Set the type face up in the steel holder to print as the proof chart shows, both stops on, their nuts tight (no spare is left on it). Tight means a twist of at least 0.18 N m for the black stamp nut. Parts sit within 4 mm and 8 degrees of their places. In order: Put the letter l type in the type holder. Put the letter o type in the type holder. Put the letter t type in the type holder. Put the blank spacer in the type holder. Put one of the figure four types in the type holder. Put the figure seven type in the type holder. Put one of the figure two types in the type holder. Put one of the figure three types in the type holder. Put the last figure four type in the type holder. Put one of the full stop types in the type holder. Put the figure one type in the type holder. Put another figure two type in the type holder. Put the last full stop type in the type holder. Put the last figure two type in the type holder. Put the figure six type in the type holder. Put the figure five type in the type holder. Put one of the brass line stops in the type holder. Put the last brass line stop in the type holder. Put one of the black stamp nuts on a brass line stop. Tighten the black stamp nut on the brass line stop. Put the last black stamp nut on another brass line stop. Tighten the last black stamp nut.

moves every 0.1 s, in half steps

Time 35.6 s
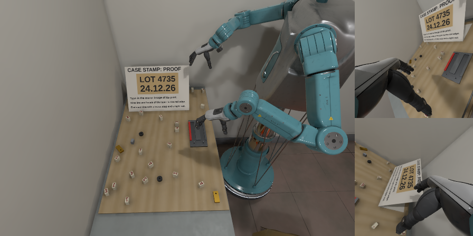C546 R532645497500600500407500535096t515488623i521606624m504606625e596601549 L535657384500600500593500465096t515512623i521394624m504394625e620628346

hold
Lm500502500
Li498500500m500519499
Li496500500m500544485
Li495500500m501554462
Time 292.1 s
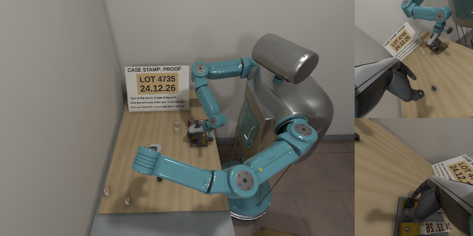C546 R520717416500600500410499544023t515521624i515573626m507543574e527640468 L478665346502600498508498400021t515478625i515428626m507457574e542636313

hold
hold
R498500501499452498500
R497500499499404498500
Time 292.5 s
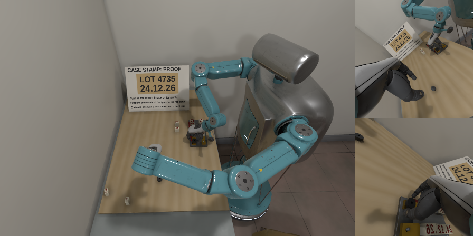C546 R520717415500600500406500533023t515521624i515573626m507543574e527639471 L478665346502600498508498400021t515478625i515428626m507457574e542636313

R501500502500382500500e502472598
R503500501500382500500t500503500i500496500
R500500500498394501500t500505500i500494500
R500496500498414501500t500505500i500494500e515474565
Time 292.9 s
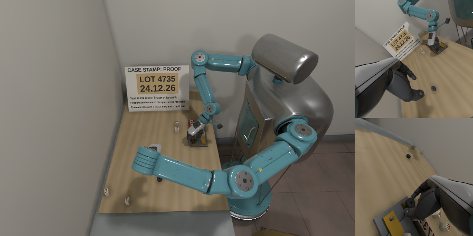C546 R520718415500600501411500454019t515523624i515570626m507543574e529632488 L478665346502600498508498400021t515478625i515428626m507457574e542636313

R500498500498448501500t500504500i500494500
Rt500504500i500494500
R498500501499496498500t500499500i500493500
Rt500503499i500496499
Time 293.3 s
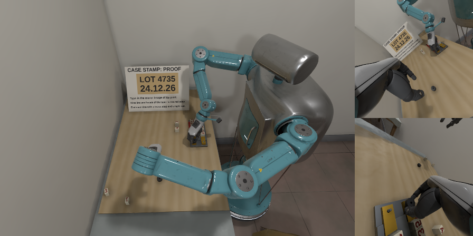C546 R520717415500600500425500434014t515525625i515565626m507543574e530630493 L478665346502600498508498400021t515478625i515428626m507457574e542636313

Rt500507498i501493497m500500499
Rt500511498i501491497m500500497
Rt500507499i501494499
R500500500500506500500m500500497
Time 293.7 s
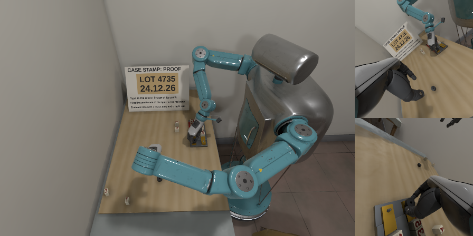C546 R520717415500600500424500435013t516526624i515564626m507543571e530630493 L478665346502600498508498400021t515478625i515428626m507457574e542636313

R500500500500532500500i501494498m500500497
R500500500500562500500m500500497
R500500500500588500500
R500500500500604500500m500500497
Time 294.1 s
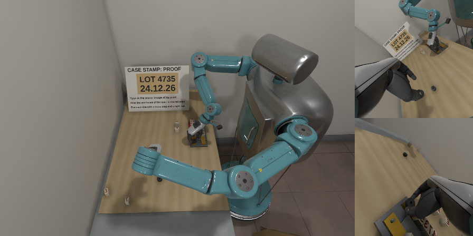C546 R520717415500600499402500478013t514526624i515564625m507543568e528636487 L478665346502600498508498400021t515478625i515428626m507457574e542636313

R500500500500612500500t502508498i501493498
R500500500503612501500t502509498i501492498m500500497
R500500500503612501500t502510498i501491498
R500500500502612499500t502511498i501490498m500501498e506522422
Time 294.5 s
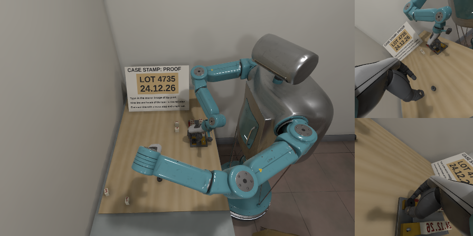C546 R520717416500600500417500556013t514526624i515564625m507543565e528647471 L478665346502600498508498400021t515478625i515428626m507457574e542636313

R500500500500612500500e511534437
R499500498501612502500m500501498
R502502499500612500500t504511497e514530458
R502502499500612500500e509506462
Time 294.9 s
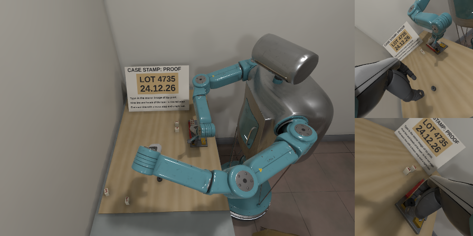C546 R521717416500600500484500599013t514527624i515564626m507545563e530654460 L478665346502600498508498400021t515478625i515428626m507457574e542636313

R500500500500610500500e506502473
R499500498500610500500
R499500498500612500500
R500502500500612500500e499512515
